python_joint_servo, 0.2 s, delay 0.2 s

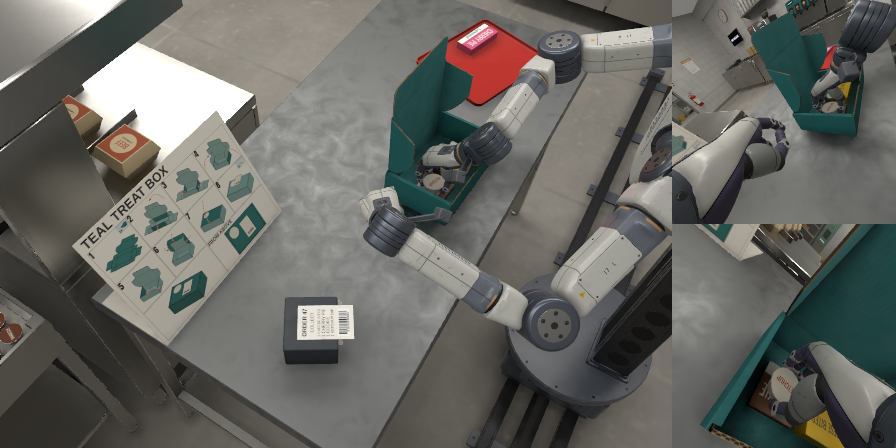R joints 71 -13 -93 73 35 -87 92, 516 198 879, -1 0 -100, 100 -5 -1, 35, tips 15 19 124, 20 70 125, 4 69 125, -12 64 122, -27 66 109. L joints 25 58 1 84 98 -88 -44, 516 431 997, -1 -24 -97, -66 73 -17, 0, tips 33 -78 94, 29 -110 121, 6 -40 64, -10 -37 59, -22 -38 54. Torso joints 709. Base. Camera 226 1114 2010, 31 -49 -81, -85 -53 0
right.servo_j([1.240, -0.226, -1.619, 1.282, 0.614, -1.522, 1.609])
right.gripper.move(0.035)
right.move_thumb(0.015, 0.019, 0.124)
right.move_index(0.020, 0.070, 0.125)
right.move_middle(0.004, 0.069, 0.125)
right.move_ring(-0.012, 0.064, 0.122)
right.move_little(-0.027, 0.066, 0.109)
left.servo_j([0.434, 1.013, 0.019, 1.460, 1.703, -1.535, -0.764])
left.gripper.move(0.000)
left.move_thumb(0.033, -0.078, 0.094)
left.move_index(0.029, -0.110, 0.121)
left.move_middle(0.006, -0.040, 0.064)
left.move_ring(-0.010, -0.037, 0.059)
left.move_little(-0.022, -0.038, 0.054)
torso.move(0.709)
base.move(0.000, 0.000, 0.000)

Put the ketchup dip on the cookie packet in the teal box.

right.servo_j([1.226, -0.227, -1.627, 1.274, 0.599, -1.511, 1.614])
right.gripper.move(0.020)
right.move_thumb(0.015, 0.034, 0.121)
right.move_index(0.020, 0.063, 0.124)
right.move_middle(0.004, 0.062, 0.123)
right.move_ring(-0.012, 0.063, 0.122)
left.servo_j([0.436, 1.013, 0.019, 1.459, 1.703, -1.536, -0.763])
left.move_thumb(0.033, -0.078, 0.095)
left.move_ring(-0.010, -0.038, 0.059)
left.move_little(-0.022, -0.038, 0.055)
